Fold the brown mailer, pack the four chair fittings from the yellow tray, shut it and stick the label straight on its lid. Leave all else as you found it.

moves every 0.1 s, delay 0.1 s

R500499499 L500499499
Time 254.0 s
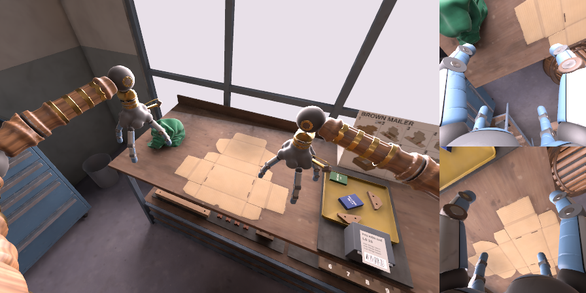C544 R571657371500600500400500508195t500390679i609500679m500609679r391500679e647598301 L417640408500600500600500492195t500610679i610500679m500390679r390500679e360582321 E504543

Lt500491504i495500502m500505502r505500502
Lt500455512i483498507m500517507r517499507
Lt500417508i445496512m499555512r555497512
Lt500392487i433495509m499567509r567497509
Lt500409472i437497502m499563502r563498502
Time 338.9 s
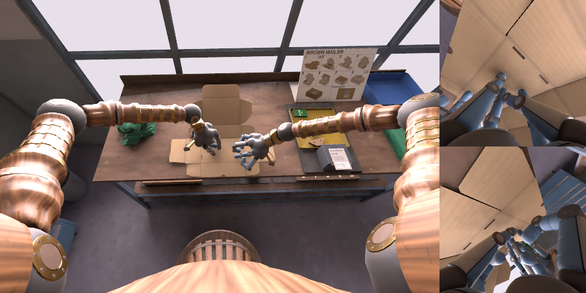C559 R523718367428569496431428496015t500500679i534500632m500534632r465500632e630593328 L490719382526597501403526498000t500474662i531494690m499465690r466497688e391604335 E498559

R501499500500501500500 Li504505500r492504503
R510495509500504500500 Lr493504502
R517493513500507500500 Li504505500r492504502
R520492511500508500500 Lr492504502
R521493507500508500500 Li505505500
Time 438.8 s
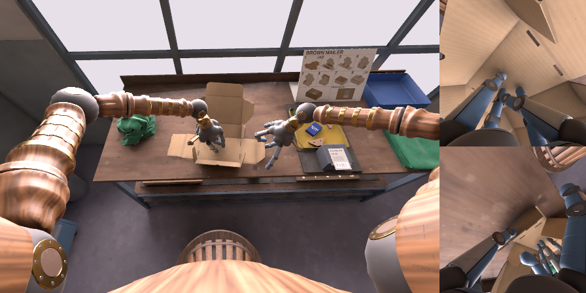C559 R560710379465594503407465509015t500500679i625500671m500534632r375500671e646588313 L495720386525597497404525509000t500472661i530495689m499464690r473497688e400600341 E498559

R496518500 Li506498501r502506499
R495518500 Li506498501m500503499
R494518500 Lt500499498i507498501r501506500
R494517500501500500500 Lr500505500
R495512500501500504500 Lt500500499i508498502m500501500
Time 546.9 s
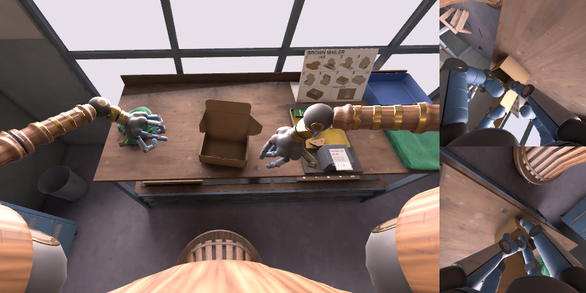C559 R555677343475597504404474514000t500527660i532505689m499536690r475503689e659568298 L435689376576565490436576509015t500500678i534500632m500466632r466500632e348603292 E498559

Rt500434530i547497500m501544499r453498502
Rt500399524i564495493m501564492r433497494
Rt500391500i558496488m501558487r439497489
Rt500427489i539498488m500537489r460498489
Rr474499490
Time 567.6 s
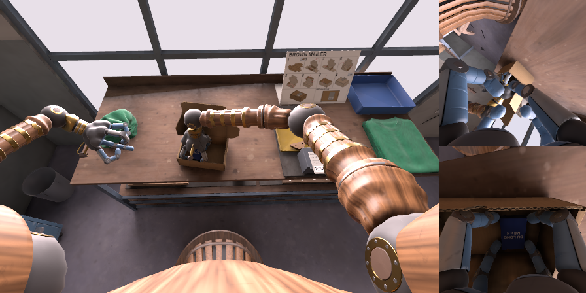C559 R471718373493600501440495580084t500448678i552503677m503551678r449497678e571616343 L401684359576564490436577509015t500500678i534500632m500466632r466500632e338597270 E498559

R501449489i500499501m499501500r498500501e510478510
R503451487t500498501i502498502m498503501r497502501e510479509
R511458478r496502501e517484505
R521468469t500498501i502498501m498503501e525490500
R528477463r498501500e530495496
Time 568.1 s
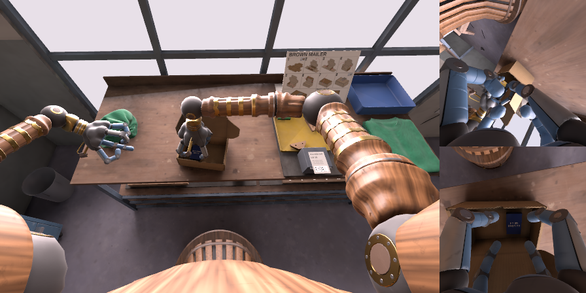C559 R475694363493600502440494580088t500446679i554501679m501554679r446499679e582607346 L401684359576564490437577509015t500500678i534500632m500466632r466500632e338597270 E498559

R532482461499501500500t500499500e531497494
R536487465499505499500t500499500r499501500
R542490471499508498500
R545494481498513498500
R547498490498517498500e539503481
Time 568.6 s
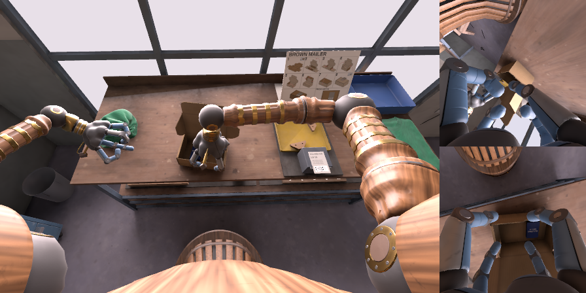C559 R495687347494600502451495587090t500445679i555500679m500555679r445500679e603607340 L401684360576564490436577509015t500500678i534500632m500466632r466500632e338597271 E498559

R548499495498518498500e538500480
R548500496498518498500e537500479
R546500497498518498500e535501477
R546499497499518498500e534501475
R546500497499518498500e533500474
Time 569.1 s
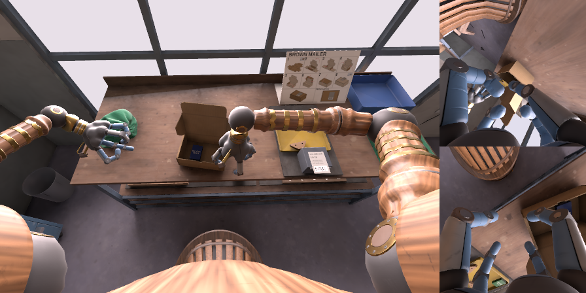C559 R521687346497600501484498599090t500445679i555500679m500555679r445500679e625608326 L401684360576564490436577509015t500500678i534500632m500466632r466500632e337598271 E498559

R546500499499518498500e531498474
R546501508499517498500
R544502518499516498500
R537503530499514499500
R531504539500512499500
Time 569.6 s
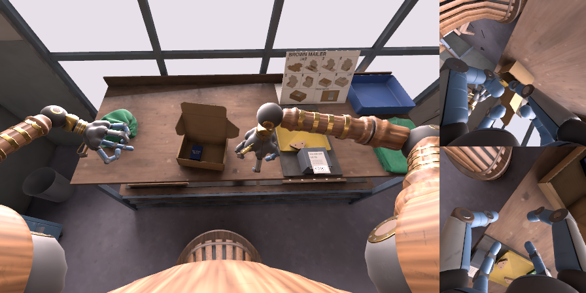C559 R544688354499600500516500599090t500445679i555500679m500555679r445500679e639607312 L400684360576564490436577509015t500500678i534500632m500466632r466500632e337598271 E498559

R528505542500511499500e502495501
R528505542500510500500e500494503
R528504543501510500500e498497504
R528504543501510500500e496498506
R528504542501509500500e494499508
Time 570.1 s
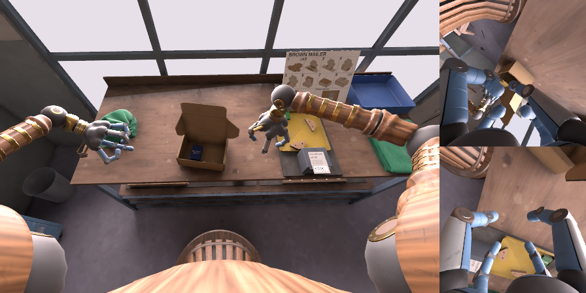C559 R559691377500600499535501594090t500445679i555500679m500555679r445500679e640605313 L400684360576564490436577509015t500500678i534500632m500466632r466500632e337598271 E498559

R528504542501510499500e493499509
R527505543501510500500e490499511
R527504543502510500500e488498514
R527504542502510499500e487498515
R527504542501509499500e484499517
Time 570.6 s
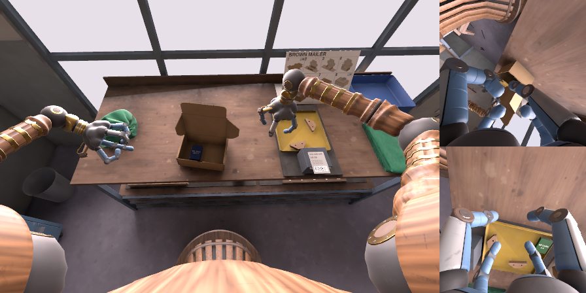C559 R574694401500600499553501585090t500445679i555500679m500555679r445500679e635604319 L400684359576564490436577509015t500500678i534500632m500466632r466500632e337598271 E498559

R527504543501509500500e481499518
R527504543502510500500e479498520
R527505543502510499500e475497522
R526505542502510499500e471497524
R524504539502509499500e468497525
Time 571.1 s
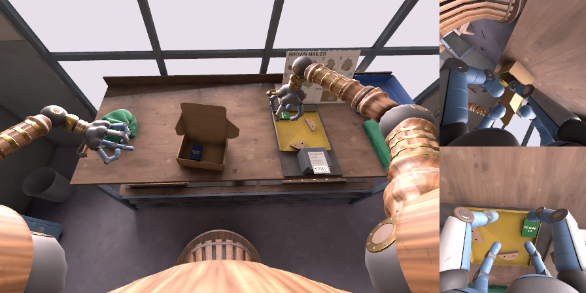C559 R589697426499600499568501574090t500445679i555500679m500555679r445500679e623602330 L400684359576564490436577509015t500500678i534500632m500466632r466500632e337598270 E498559

R522503535501508499500e464496525
R516502526501506499500
R507500511
R502499501
hold
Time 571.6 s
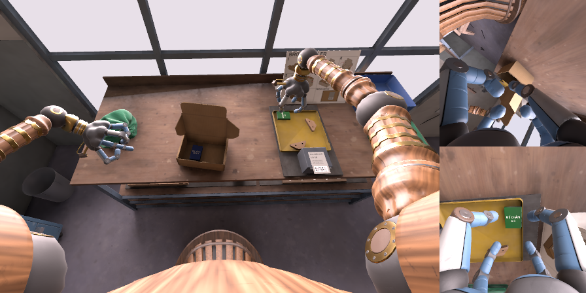C559 R596698437500600499574501567090t500445679i555500679m500555679r445500679e612600337 L401684359576564490436577509015t500500678i534500632m500466632r466500632e337597270 E498559

R500500498501500500500
R504504494
R513511488
R519515483
R520516482
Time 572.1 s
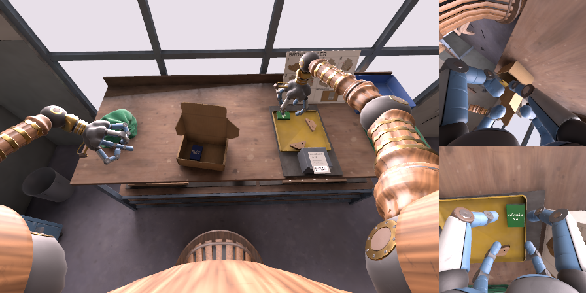C559 R601702433500600500574500567090t500445679i555500679m500555679r445500679e617603333 L401684359576564490436577509015t500500678i534500632m500466632r466500632e337598270 E498559

R517518484
R513523487
R507521492e494508500
R503513496
R501506499
